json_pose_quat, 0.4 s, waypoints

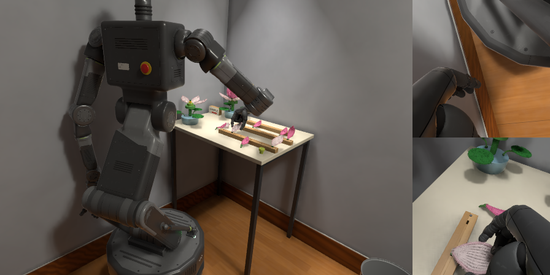R 385 -303 811, -36 16 -92, 42 91 0, 29, tips 15 15 124, 15 76 125, 6 43 74, -10 40 66, -21 39 60. L -154 288 416, -67 10 -73, -74 -3 67, 96, tips 15 12 123, 21 -106 124, 4 -106 125, -13 -107 122, -28 -104 102. Base. Camera -910 -615 1256, 87 33 -36, 37 -93 3
{"right": {"position": [0.385, -0.303, 0.811], "rotation": [0.196, -0.210, -0.957, -0.043], "gripper": 0.029, "thumb": [0.015, 0.015, 0.124], "index": [0.015, 0.076, 0.125], "middle": [0.006, 0.043, 0.074], "ring": [-0.010, 0.040, 0.066], "little": [-0.021, 0.039, 0.060]}, "left": {"position": [-0.154, 0.288, 0.416], "rotation": [0.218, 0.656, -0.661, -0.291], "gripper": 0.096, "thumb": [0.015, 0.012, 0.123], "index": [0.021, -0.106, 0.124], "middle": [0.004, -0.106, 0.125], "ring": [-0.013, -0.107, 0.122], "little": [-0.028, -0.104, 0.102]}, "base": [0.000, 0.000, 0.000]}

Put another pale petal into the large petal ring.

{"right": {"gripper": 0.012, "thumb": [0.016, 0.030, 0.122], "index": [0.017, 0.061, 0.123], "middle": [0.007, 0.043, 0.071], "ring": [-0.010, 0.040, 0.063], "little": [-0.020, 0.039, 0.057]}}
